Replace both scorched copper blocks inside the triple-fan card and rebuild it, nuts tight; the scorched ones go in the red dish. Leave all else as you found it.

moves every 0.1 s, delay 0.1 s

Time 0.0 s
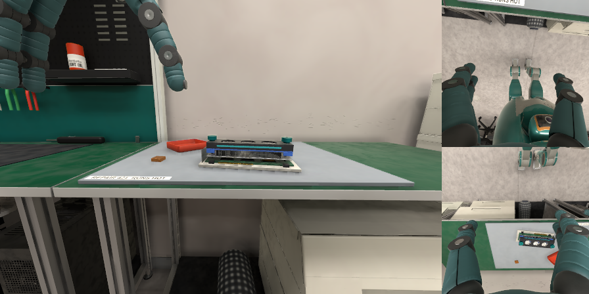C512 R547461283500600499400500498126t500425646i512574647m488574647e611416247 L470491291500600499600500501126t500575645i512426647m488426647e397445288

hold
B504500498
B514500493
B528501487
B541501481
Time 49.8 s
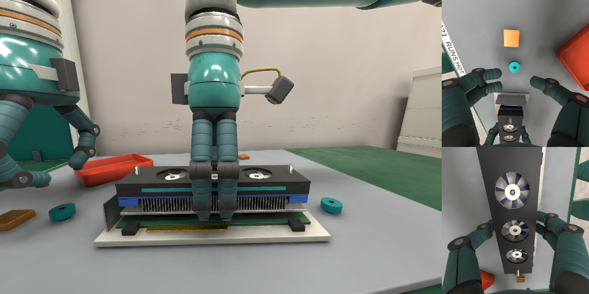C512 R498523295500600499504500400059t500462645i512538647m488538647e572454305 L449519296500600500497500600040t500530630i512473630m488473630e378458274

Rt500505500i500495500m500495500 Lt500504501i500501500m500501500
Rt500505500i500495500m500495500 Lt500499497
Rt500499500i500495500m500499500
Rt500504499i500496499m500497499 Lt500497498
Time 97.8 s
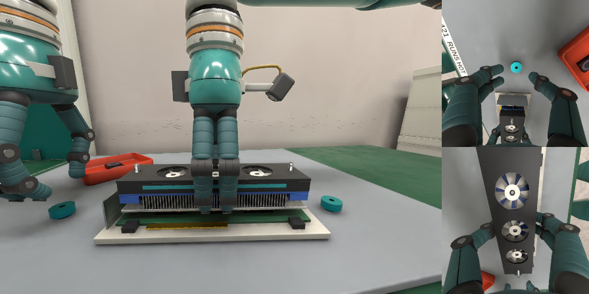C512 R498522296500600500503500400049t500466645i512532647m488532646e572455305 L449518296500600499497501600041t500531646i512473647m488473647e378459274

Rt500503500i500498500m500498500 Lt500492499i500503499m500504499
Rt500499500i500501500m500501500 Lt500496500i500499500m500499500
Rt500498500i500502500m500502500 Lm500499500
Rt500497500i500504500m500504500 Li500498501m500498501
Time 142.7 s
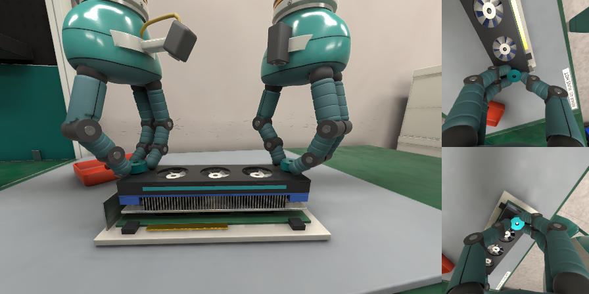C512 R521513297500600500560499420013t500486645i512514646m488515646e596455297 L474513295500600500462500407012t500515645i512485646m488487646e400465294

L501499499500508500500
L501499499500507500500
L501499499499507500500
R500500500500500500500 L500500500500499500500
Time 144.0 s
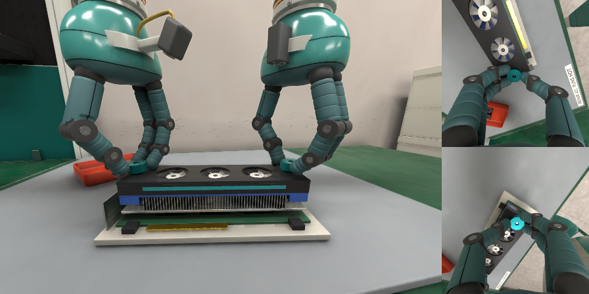C512 R521513297500600500560499420015t500484645i512515646m488517647e596455297 L474513296500600501456501410014t500517645i512483647m488486646e400466294

R500499500t500495500i500505500m500505500 L500499499t500505500i500495500m500493500
R500495499t500489500i500511500m500510500 L500495499t500511500i500490500m500488500
R500489499t500491500i500512500m500508500 L500489500t500508501m500487500
R502480499t500494500i500507500m500505500 L498481500i500495499m500492500
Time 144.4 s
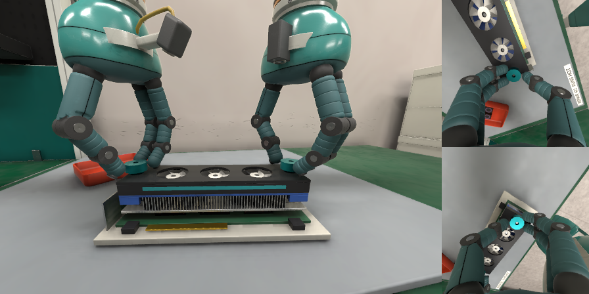C512 R521512297500600500560499420026t500478645i512520646m488522647e596454297 L474512295500600500455500410026t500522645i512479647m488480646e400465294

R506474499i500502500m500501500 L495475498m500498500
R515472496 L488472495
R523473494 L480473492
R528475492 L475475490i500500501
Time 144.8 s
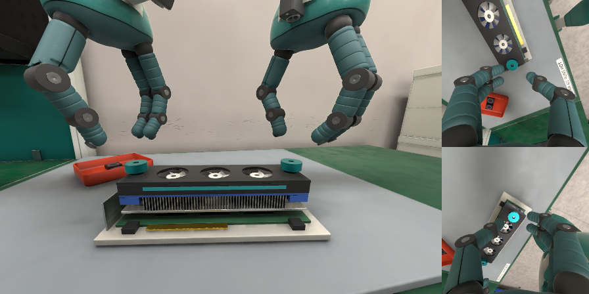C512 R524502296500600500560500420037t500473645i512527646m488527647e599449294 L471502294500600501455501410037t500527646i512474646m488473646e398460293

R528479492 L475479490
R521485495500500500500 L482485493
R512492497 L489491496499500501500
R506496499 L495496498
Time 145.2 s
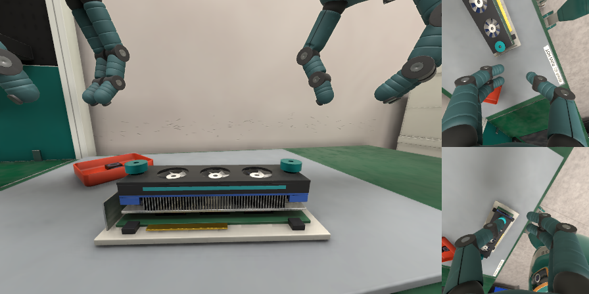C512 R535493293500600500560500420037t500473645i512527646m488527647e609445285 L461493291501600501456501410037t500527646i512473647m488474646e389455286

hold
L499500500
hold
hold
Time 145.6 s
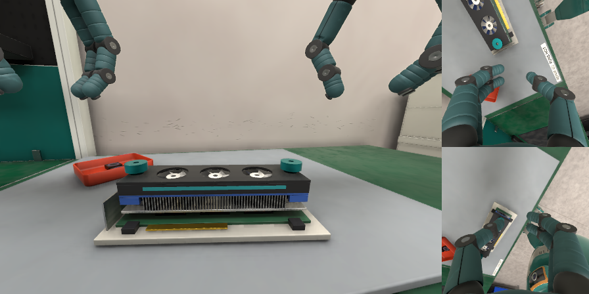C512 R537492293500600500560500420037t500473645i512527646m488527647e610445284 L460492290500600500455500410037t500527646i512474647m488474646e388454285

hold
hold
hold
hold
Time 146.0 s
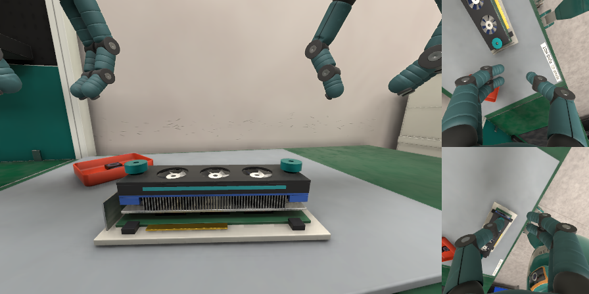C512 R537492293500600500560500420037t500473645i512527646m488527647e610445284 L460492290500600500455500410037t500527646i512474647m488474646e388454285

hold
hold
hold
hold
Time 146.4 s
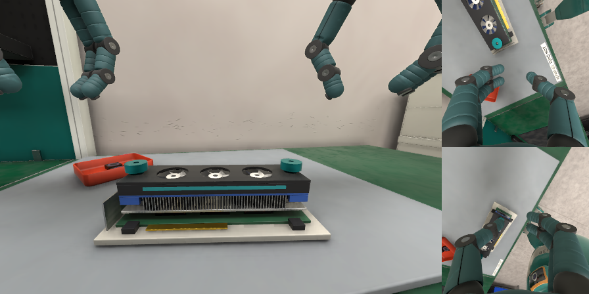C512 R537492293500600500560500420037t500473645i512527646m488527647e610445284 L460492290500600500455500410037t500527646i512474647m488474646e388454285

done
